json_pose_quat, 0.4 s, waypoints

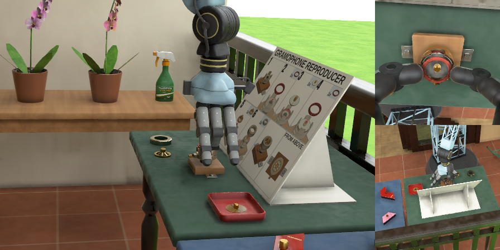R 605 -331 58, -1 1 -100, -22 -98 0, 33, tips 0 -30 158, 30 115 165, 0 26 160, -30 114 166. Camera -1 -1462 453, 42 87 -26, 90 -42 5
{"arm": {"position": [0.605, -0.331, 0.058], "rotation": [0.003, -0.994, 0.110, 0.003], "gripper": 0.033, "thumb": [0.000, -0.030, 0.158], "index": [0.030, 0.115, 0.165], "middle": [0.000, 0.026, 0.160], "ring": [-0.030, 0.114, 0.166]}}

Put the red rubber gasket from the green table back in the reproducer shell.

{"arm": {"position": [0.606, -0.331, 0.052], "gripper": 0.018, "thumb": [0.000, -0.028, 0.158], "index": [0.030, 0.118, 0.163], "middle": [0.000, 0.023, 0.159], "ring": [-0.030, 0.118, 0.162]}}
